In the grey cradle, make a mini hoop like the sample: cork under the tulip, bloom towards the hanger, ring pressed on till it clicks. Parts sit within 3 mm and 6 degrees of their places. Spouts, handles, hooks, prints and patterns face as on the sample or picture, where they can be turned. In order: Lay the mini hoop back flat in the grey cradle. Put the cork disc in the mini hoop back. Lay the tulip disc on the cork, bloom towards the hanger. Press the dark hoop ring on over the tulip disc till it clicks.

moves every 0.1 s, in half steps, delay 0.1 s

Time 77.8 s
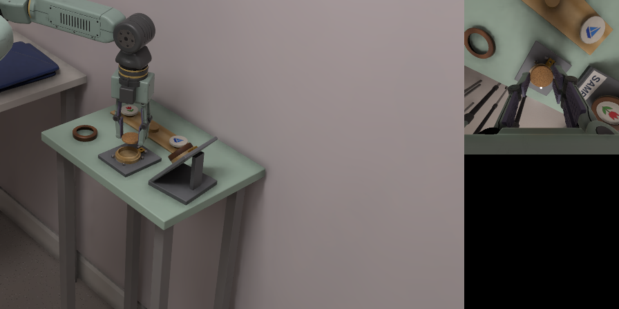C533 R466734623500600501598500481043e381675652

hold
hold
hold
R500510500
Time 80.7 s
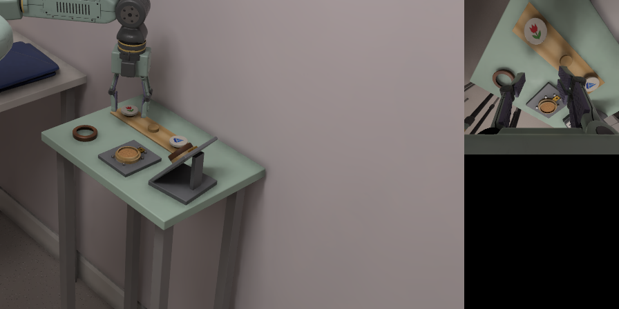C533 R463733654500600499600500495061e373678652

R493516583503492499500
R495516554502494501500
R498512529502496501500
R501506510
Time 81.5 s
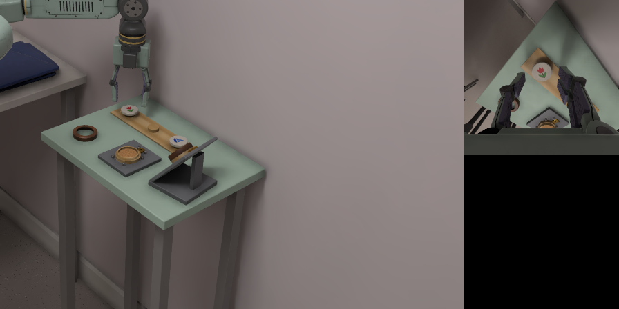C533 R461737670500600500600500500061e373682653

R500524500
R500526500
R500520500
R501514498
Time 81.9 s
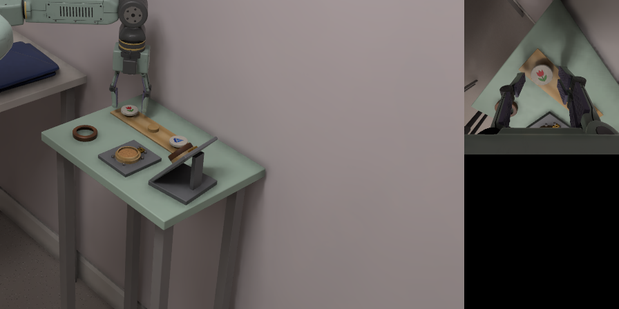C533 R461741670500600500600500500061e373683654

R500508500
R500504500
hold
hold
R500500500500500500479
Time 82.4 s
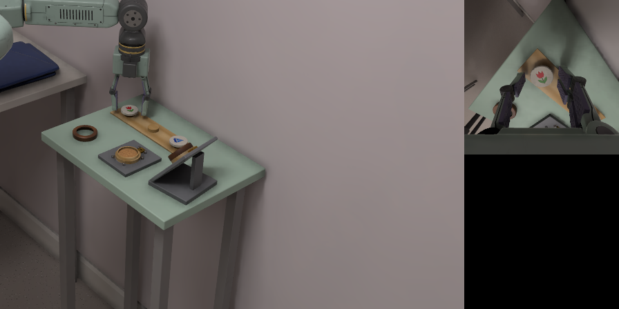C533 R461743670500600500600500500061e372684654

hold
hold
hold
hold
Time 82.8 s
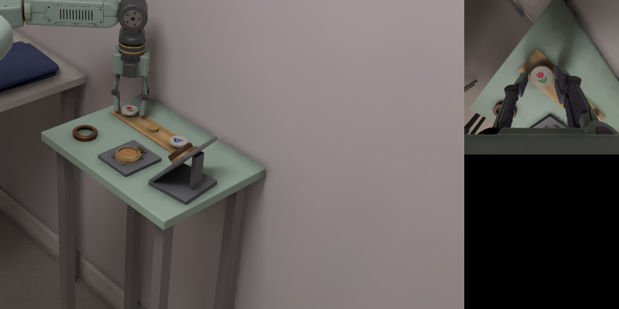C533 R461743670500600500600500500047e372684654

hold
R500498500500502500500
R501492498500508500496
R500484496500518500500
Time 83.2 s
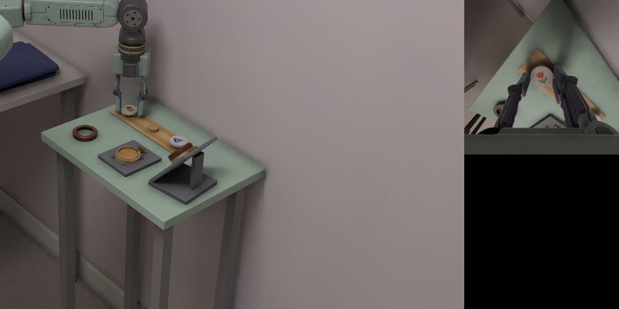C533 R461742670500600500600500499043e372684654

R501476482500526500500
R503468470500532500500
R504470456500534500500
R504476447500536500500
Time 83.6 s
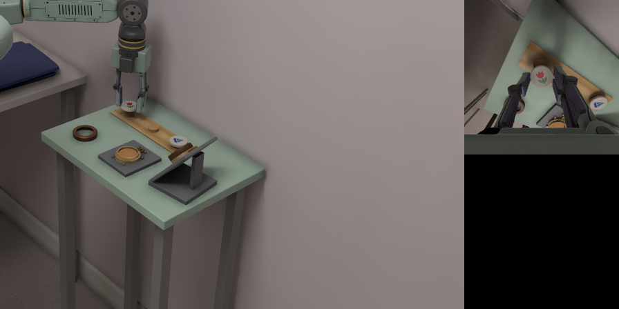C533 R462737665500600500598500478043e372683653

R503484445500536500500
R504488443498534499500
R504492443497534501500
R504496443499536502500
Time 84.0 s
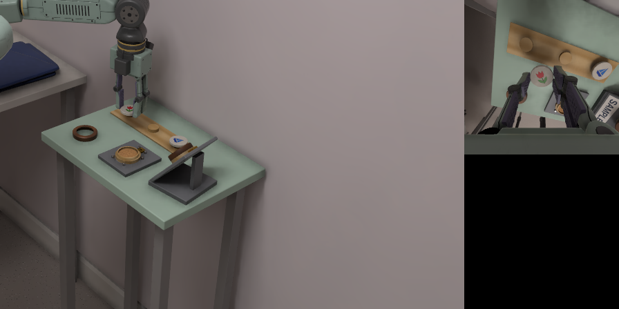C533 R463733653500600500588500453043e372681653

R505498441500536500500
R505498441498534499500
R506498444498534499500e516510504
R506500444500534500500e518512505
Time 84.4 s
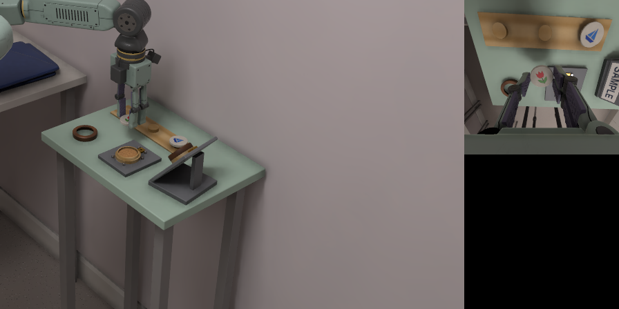C533 R464733640500600500573500431043e374681653

R505504441499534502500e520508505
R504504443499534502500
R502506446500534500500
R504508452498534499500
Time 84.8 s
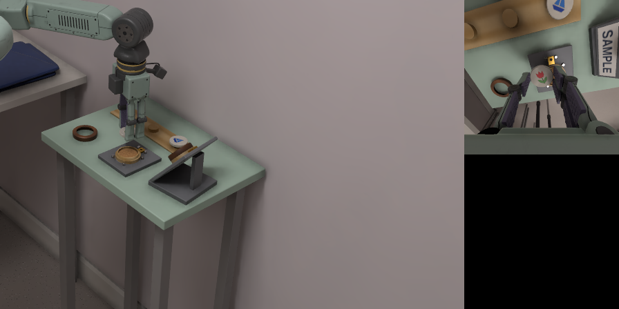C533 R465733628500600500552501415043e379682654

R504510463498530499500
R502508480500522500500
R500504491
hold
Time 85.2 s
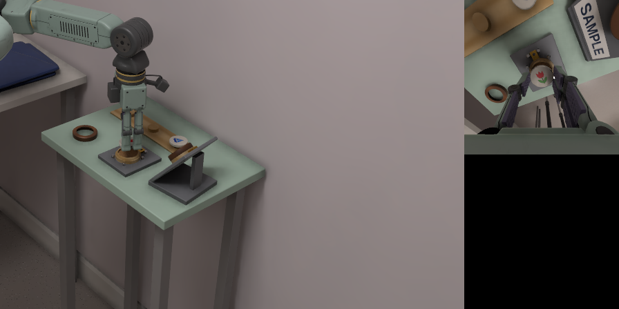C533 R466735621500600500534500406043e382684655

hold
hold
R499510502500502500500
R499520502
R500522500
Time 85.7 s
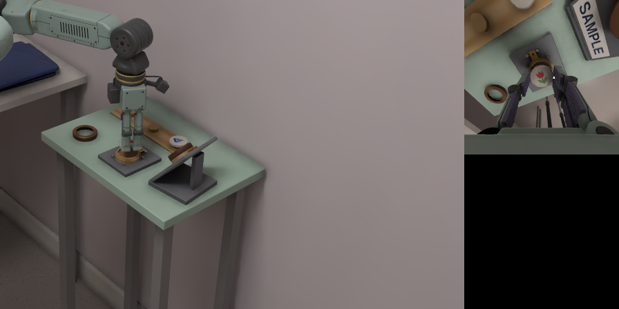C533 R466736621500600500533500406043e382685655

R500516500
R500512500
R500508500
R500506500
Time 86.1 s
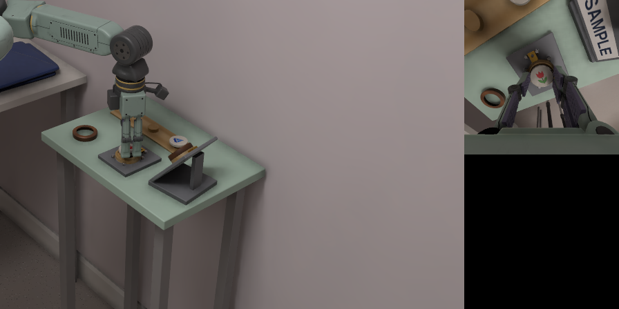C533 R466740621500600500533500406043e382686655

R500504500
hold
hold
R500500500500500500533
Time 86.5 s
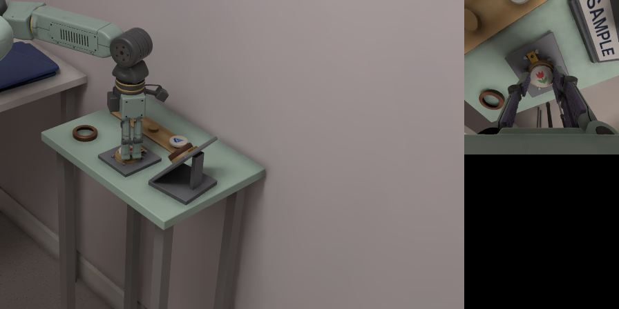C533 R466741621500600500533500406043e382687655

hold
hold
hold
hold
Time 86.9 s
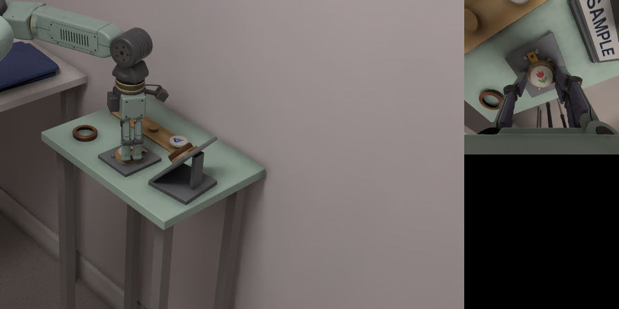C533 R466741621500600500533500406057e382687655

hold
hold
hold
R500498500
R496486503502494497500
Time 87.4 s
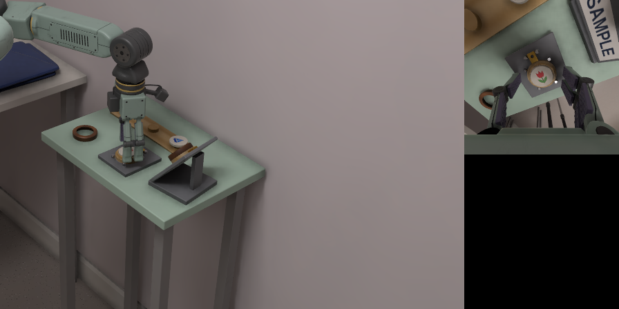C533 R466741621500600500533500406076e382687655

R491472509507488492500
R468466528510484487500
R443468548512480484500
R425480564510478483500e376518476
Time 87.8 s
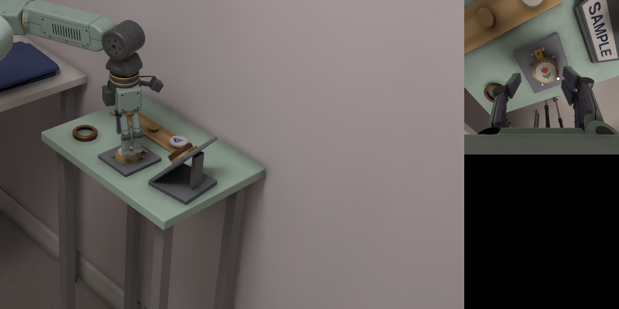C533 R462736624505600505540502409076e376684654

R423498567510480483500
R423512567510480483500
R430520559508480482500
R451520543507482483500
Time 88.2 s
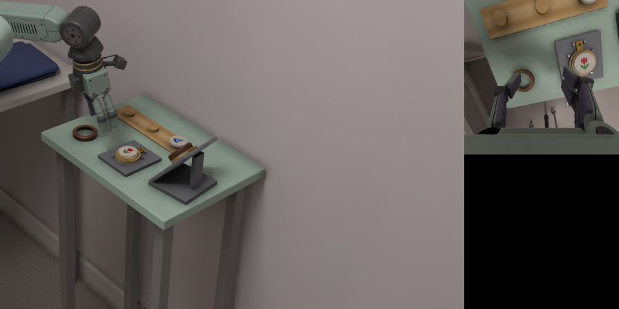C533 R446734638518597514555502416076e348690647

R472516526506486490500
R488510509503492495500
R496504503
hold
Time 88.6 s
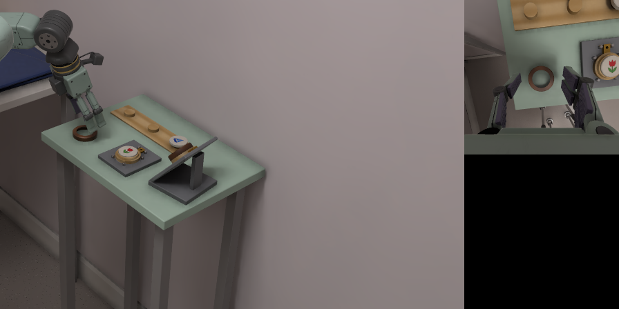C533 R438738644525595520563500423076e334697640

hold
R500516500
R500530500
R500530500
